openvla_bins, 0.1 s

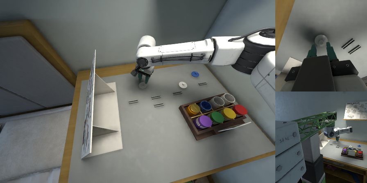R 38 -76 594, 0 53 85, 87 41 -26, 36. Base. Head -12 58. Camera 538, 0 -53 -85

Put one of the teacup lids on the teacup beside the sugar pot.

128 128 128 128 128 128 98 128 128 128 128 128
